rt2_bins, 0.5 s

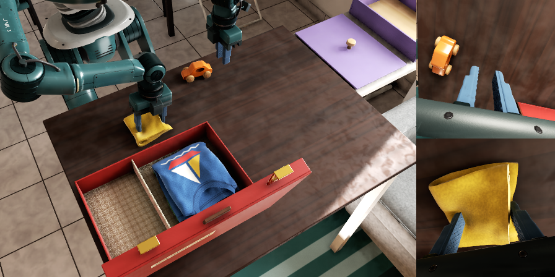R 379 -18 22, 0 -14 -99, 2 99 -14, 65. L 366 247 139, 0 0 -100, 100 -2 0, 22. Base. Camera 1069 -270 924, -49 33 -81, 55 83 0

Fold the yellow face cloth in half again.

0 128 129 135 128 128 127 99 128 128 128 128 128 128 204 128 128 128
